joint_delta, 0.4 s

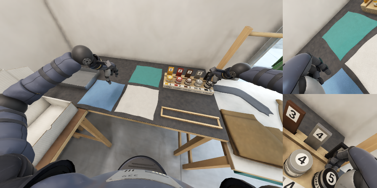R joints 101 58 -121 77 -104 37 -141, 662 -437 924, 4 -1 -100, 99 -14 4, 39, tips 14 19 124, 24 72 125, 6 74 125, -10 43 56, -22 42 51. L joints 67 55 -56 113 63 -77 33, 551 215 1013, 0 0 -100, -95 32 0, 34, tips 15 -13 125, 15 -81 125, 6 -44 74, -10 -40 66, -22 -39 59. Torso joints 684. Base. Head 5 50. Camera 127 7 1391, 64 6 -77, 9 -100 0

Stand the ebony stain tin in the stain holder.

R496499500499497496503501t500498500i500502500m500501500r500500500l500500500 L500499500500500500500501t500500500i500500500m500500500r500500500l500500500 B500500500 E501500
